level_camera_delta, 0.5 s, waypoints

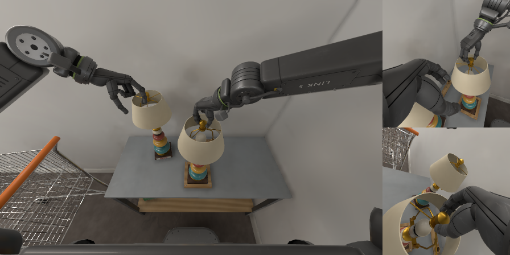R 41 321 314, 0 100 0, -75 0 66, 23, tips 13 20 105, 20 55 106, 5 56 106, -8 33 56, -18 32 50. L -165 232 297, 36 88 -32, -67 1 -75, 47, tips 12 -9 105, 20 -69 105, 5 -69 105, -8 -34 55, -18 -32 50. Base. Head 0 48. Camera 807, 0 74 67, 100 0 0

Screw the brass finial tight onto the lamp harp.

R500501500500589499483t500510497i499497498m500497498r500500496l501500497 L500500500500500500501t500500500i500501500m500500500r500500500l501500500 B500500500
